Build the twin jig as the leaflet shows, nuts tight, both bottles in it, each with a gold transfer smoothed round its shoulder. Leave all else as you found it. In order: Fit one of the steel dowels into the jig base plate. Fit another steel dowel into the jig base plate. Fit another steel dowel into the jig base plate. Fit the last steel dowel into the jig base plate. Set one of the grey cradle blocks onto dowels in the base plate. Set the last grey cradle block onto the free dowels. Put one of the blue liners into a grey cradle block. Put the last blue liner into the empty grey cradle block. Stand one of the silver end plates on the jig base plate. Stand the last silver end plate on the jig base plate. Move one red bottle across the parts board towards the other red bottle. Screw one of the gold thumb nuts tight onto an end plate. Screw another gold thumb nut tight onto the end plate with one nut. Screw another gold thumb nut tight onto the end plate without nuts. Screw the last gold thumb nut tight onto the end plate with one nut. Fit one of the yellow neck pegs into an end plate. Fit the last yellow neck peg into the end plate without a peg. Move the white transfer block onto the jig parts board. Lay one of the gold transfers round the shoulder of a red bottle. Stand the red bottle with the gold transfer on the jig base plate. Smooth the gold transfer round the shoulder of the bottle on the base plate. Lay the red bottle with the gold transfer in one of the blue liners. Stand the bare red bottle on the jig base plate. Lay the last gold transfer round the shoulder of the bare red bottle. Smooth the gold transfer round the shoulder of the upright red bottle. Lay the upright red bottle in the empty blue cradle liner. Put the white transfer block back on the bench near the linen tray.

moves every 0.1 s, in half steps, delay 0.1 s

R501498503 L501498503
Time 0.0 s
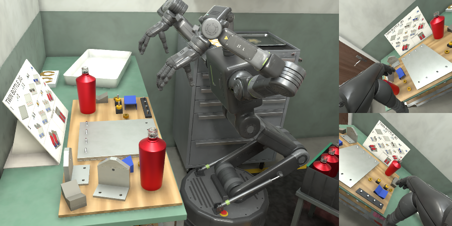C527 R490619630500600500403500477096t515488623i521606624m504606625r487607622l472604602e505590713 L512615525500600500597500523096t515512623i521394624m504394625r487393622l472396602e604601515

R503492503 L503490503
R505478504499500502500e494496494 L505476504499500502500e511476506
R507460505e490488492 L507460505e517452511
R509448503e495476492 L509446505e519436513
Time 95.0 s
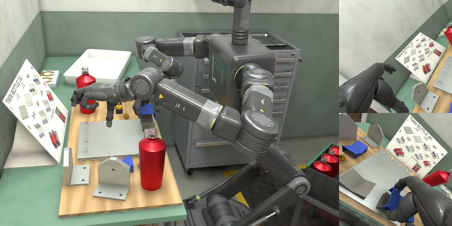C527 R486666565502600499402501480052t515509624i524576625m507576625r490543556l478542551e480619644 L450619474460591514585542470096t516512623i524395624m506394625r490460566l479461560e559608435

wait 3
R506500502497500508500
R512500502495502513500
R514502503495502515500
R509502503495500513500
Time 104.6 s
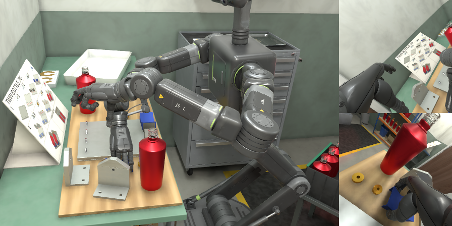C527 R471683499500600500527500404054t515511625i523580626m506580625r490540565l479539559e484629596 L450619474460591514585542470096t516512623i524395624m506394625r490460566l479461560e559608435

Rt501520497r500500497l501501497
Rt501521497i499489499m500488498r500500497
Rr500500497l500500498
Rr500500497l500500498
hold
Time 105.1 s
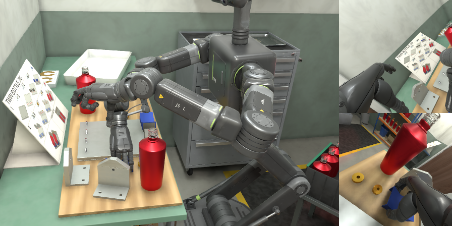C527 R471683499500600500527500404052t515512625i523579625m506579626r490540560l479540555e484629596 L450619474460591514585542470096t516512623i524395624m506394625r490460566l479461560e559608435

R503494503r500501497l500501498
R503476503
R504458506500496500500
R509452516500484500500r499501498l500501498
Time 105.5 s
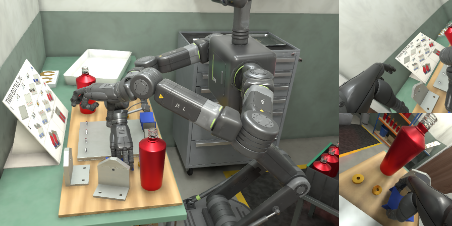C527 R471679500500600500528500404052t515512625i523579626m506579626r490541558l478541553e484627597 L450619474460591514585542470096t516512623i524395624m506394625r490460566l479461560e559608435

R516456531501472503500
R520462539501464503500e488468517
R521464542503462503500e488464515
R521462542503460503500e491472512
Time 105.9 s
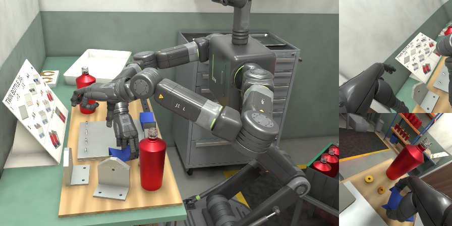C527 R475671507498600501550502413052t515512625i523579626m506579626r490542556l478542551e481621601 L450619474460591514585542470096t516512623i524395624m506394625r490460566l479461560e559608435

R524464540501460503500e494482511
R523464542501460503500
R522464544503462503500
R523466542504462501500
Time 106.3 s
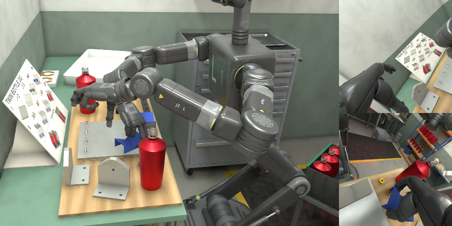C527 R479663515495600501573504431052t515512625i523579626m506579626r490542556l478542551e480618604 L450619474460591514585542470096t516512623i524395624m506394625r490460566l479461560e559608435

R521470542504460501500
R521480542503460503500
R523492542501462503500
R523502542501462503500
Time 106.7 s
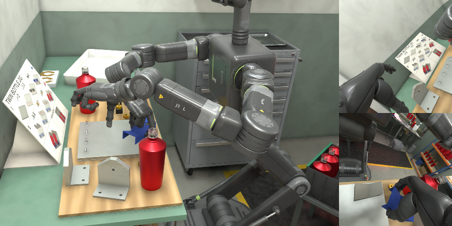C527 R483659524493600500589507455052t515512625i523579626m506579626r490542556l478542551e479616606 L450619474460591514585542470096t516512623i524395624m506394625r490460566l479461560e559608435

R523508542503460503500e498498506
R521508542503460503500
R521508542503462503500
R523510542503462503500
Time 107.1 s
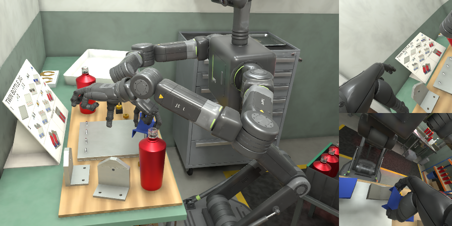C527 R488661532490600499598510483052t515512625i523579626m506579626r490542556l478542551e478617609 L450619474460591514585542470096t516512623i524395624m506394625r490460566l479461560e559608435

R523510542503462503500
R521510542502462501500
R520510539502464501500
R515510529501474503500
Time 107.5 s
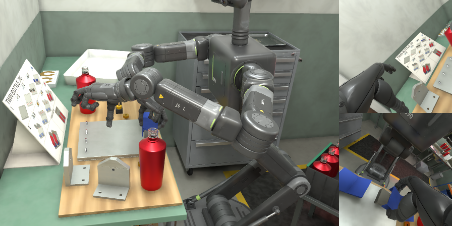C527 R492664541489599498599511510052t515512625i523579626m506579626r490542556l478542551e478618611 L450619474460591514585542470096t516512623i524395624m506394625r490460566l479461560e559608435

R510510519501484503500e499498502
R505508508502492501500e500496500
R504504506
hold
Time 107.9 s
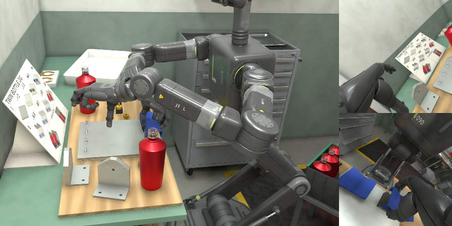C527 R493666543488599498598512518052t515512625i523579626m506579626r490542556l478542551e478618612 L450619474460591514585542470096t516512623i524395624m506394625r490460566l479461560e559608435

R501498503
hold
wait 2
R497498501500498494500
R492500499501496485500
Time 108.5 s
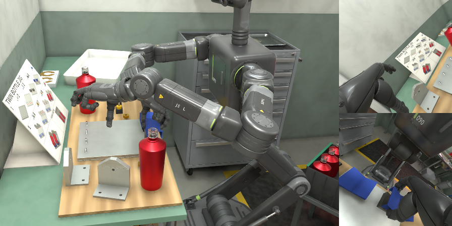C527 R493666543490599498598510519052t515512625i523579626m506579626r490542556l478542551e478618611 L450619474460591514585542470096t516512623i524395624m506394625r490460566l479461560e559608435

R492500499502496484500
R494500500501496485500
R496500501501498492500
R497500501501500496500
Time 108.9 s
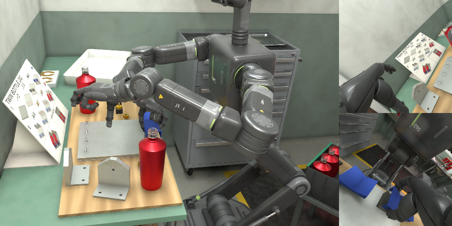C527 R491667542500600499598500521052t515512625i523579626m506579626r490542556l478542551e479621609 L450619474460591514586542470096t516512623i524395624m506394625r490460566l479461560e559608435

R501498503
Ri500490499m499488497r500501500
hold
hold
hold
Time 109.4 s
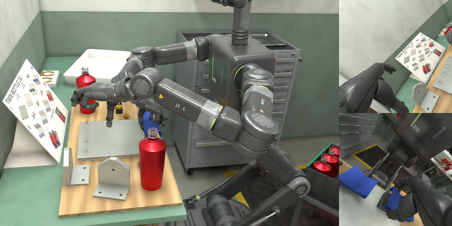C527 R491667543501600500598499521052t515512625i524579626m506579626r490543556l478542551e479621609 L450619474460591514585542470096t516512623i524395624m506394625r490460566l479461560e559608435

R505498504499498508500
R509500503497496514500
R509500503498496516500
R509502505499496515500
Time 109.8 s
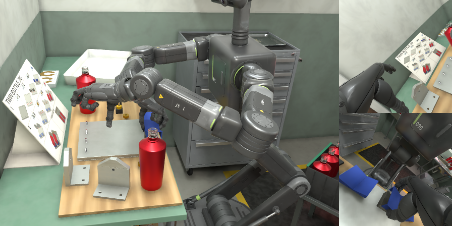C527 R492667543493600499597507523052t515512625i524579626m506579626r490543556l478542551e479619610 L450619474460591514585542470096t516512623i524395624m506394625r490460566l479461560e559608435

R505506504
R499512502
R496508501501500498500
R496502501501500496500
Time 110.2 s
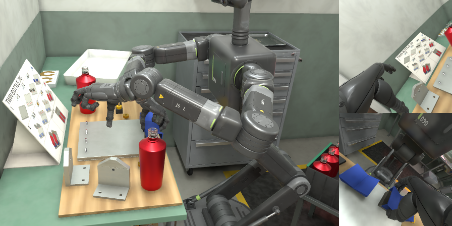C527 R492669543490599499597510524052t516512625i524579626m506579626r490543556l478542551e479620610 L450619474460591514586542470096t516512623i524395624m506394625r490460566l479461560e559608435

R496500501502500490500
R495504502502500484500
R496506501503500486500
R499506502503500491500
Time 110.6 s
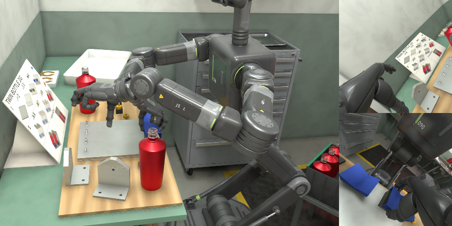C527 R491670543499600500597501524052t516512625i524579626m506579625r490543556l478542551e479622608 L450619474460591514585542470096t516512623i524395624m506394625r490460566l479461560e559608435

hold
hold
hold
R499512502
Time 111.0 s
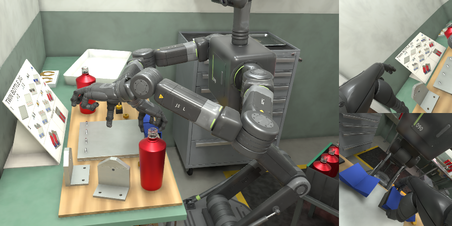C527 R491670543501600501597499524052t516512625i524579626m506579625r490543556l478542551e480623608 L450619474460591514585542470096t516512623i524395624m506394625r490460566l479461560e559608435

R499524502e503506499
R501530503e503508497
R501526503
R501516503500500500500
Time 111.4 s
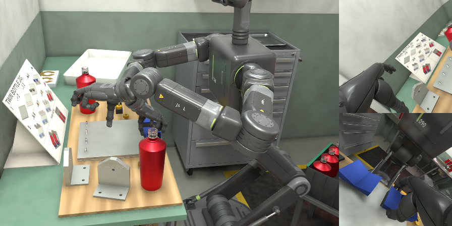C527 R491675543501600501597499524052t516512625i524579626m506579625r490543556l478542551e480624607 L450619474460591514585542470096t516512623i524395624m506394625r490460566l479461560e559608435

hold
R499510502
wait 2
R501504503
R501498503
R501498503500502500500
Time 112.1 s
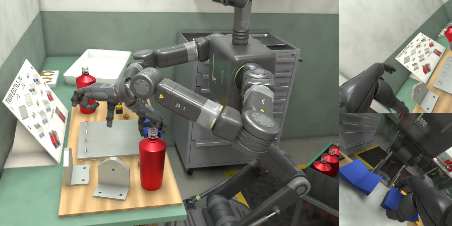C527 R491675543501600501597499524052t516512624i524579626m506579625r490543556l478542551e480624607 L450619474460591514585542470096t516512623i524395624m506394625r490460566l479461560e559608435

R501498503499506502500
hold
hold
hold
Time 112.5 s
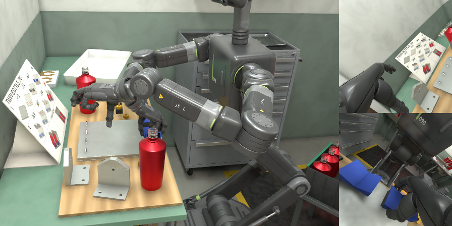C527 R491675543500600501598500521052t516512625i524579626m506579625r490543556l478542551e480624608 L450619474460591514585542470096t516512623i524395624m506394625r490460566l479461560e559608435

hold
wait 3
R500498500508500501500
R500500500516500504500
R501502498521498506500
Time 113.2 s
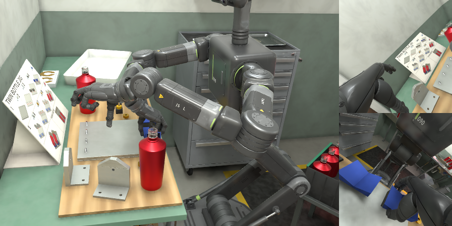C527 R491675543499600507598499521052t516512625i524579626m506579625r490543556l478542551e480624605 L450619474460591514585542470096t516512623i524395624m506394625r490460566l479461560e559608435

R501504496523498506500
R501504496526500505500
R501504498524500504500
R500504500518500504500t499521497m500489498
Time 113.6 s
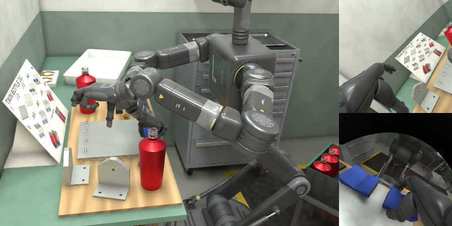C527 R491676542496597524598499522052t516512625i524579626m506579625r490543556l478542551e483623596 L450619474460591514586542470096t516512623i524395624m506394625r490460566l479461560e559608435

R500504500511500504500
R502502501506500502500
hold
hold
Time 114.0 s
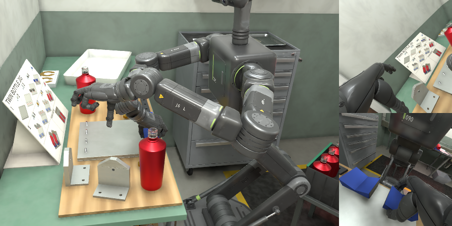C527 R491677542495595530598499522052t515512624i524579626m506579626r490543556l478542551e484623593 L450619474460591514585542470096t516512623i524395624m506394625r490460566l479461560e559608435

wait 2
Rt500511499i499495499m500494499
Rt500501500i500500501m500499500
R499496502t500499500i500501500m500501500
R500492500t500498500i500501500m500501500
R503480497500502500500t500498500i500502500m500502500
R504468495496504501500t500497500i500502500m500502500e496480501
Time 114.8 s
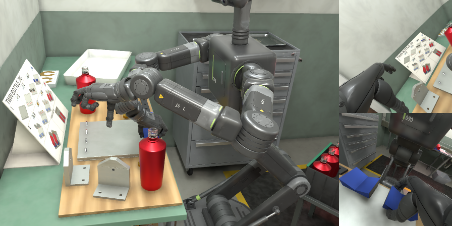C527 R491675542495595530598499521058t515510625i524582626m506582626r490543556l478542551e484622593 L450619474460591514585542470096t516512623i524395624m506394625r490460566l479461560e559608435

R503466499487510500500t500493500i500508500m500509500r500499502l501498502e488480521
R501474504481518499500t500493500i500509500m500509500r500498506l501497503
R499476508475522499500l500498505
R499476508473524499500i499502499l500499504
